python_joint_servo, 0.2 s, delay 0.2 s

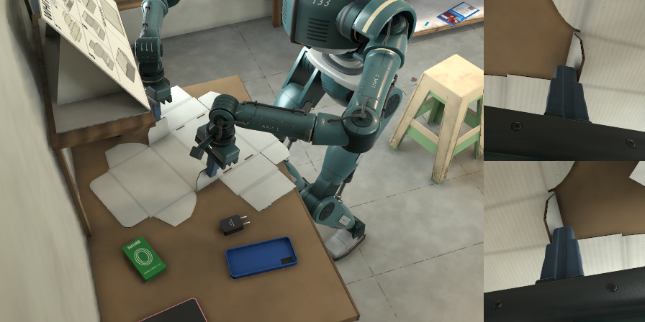R joints 82 30 -82 83 81 -83 53, 551 -111 61, 13 13 -98, 0 -99 -14, 0. L joints 80 34 -79 86 80 -83 52, 549 136 61, 15 -13 -98, 0 -99 14, 0. Torso joints 330. Base. Camera 1095 977 1184, -41 -54 -74, -78 63 -3
right.servo_j([1.434, 0.518, -1.426, 1.450, 1.421, -1.445, 0.925])
right.gripper.move(0.000)
left.servo_j([1.400, 0.591, -1.384, 1.506, 1.388, -1.450, 0.910])
left.gripper.move(0.000)
torso.move(0.330)
base.move(0.000, 0.000, 0.000)

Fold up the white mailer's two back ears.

right.servo_j([1.406, 0.418, -1.443, 1.402, 1.379, -1.417, 0.978])
left.servo_j([1.386, 0.491, -1.422, 1.459, 1.355, -1.412, 0.969])
